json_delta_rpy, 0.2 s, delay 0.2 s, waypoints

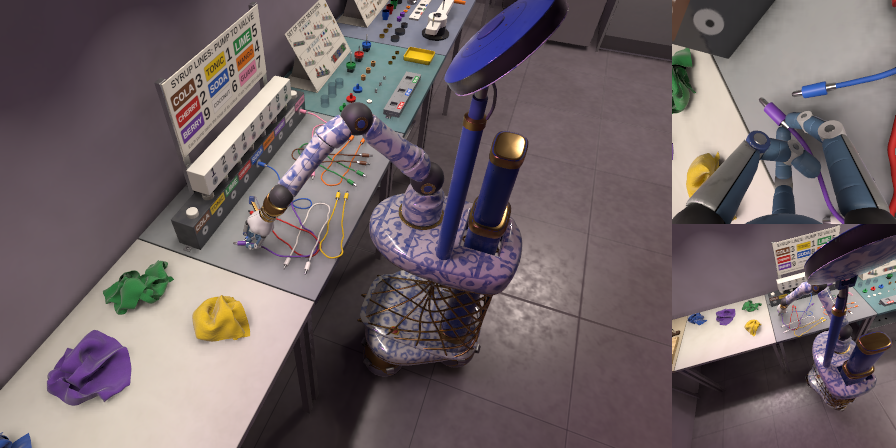R 567 351 892, 49 22 -84, -77 -35 -54, 17, tips 0 28 100, 9 5 147, -10 5 146. Base. Camera -143 1226 2169, 27 -62 -74, -92 -39 -1

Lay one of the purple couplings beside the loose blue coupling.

{"arm": {"position": {"x": 0.0, "y": 0.6, "z": -21.9}, "rotation": {"roll": 0.5, "pitch": -0.2, "yaw": 0.6}, "grip": 0.02, "thumb": {"thumb_x": 0.0, "thumb_y": -0.1, "thumb_z": 0.1}, "index": {"index_x": -8.5, "index_y": -1.6, "index_z": -3.7}, "middle": {"middle_x": 8.5, "middle_y": -0.9, "middle_z": -4.1}}, "base": {"forward": 0.2, "left": 0.0, "turn_left": 0.0}}
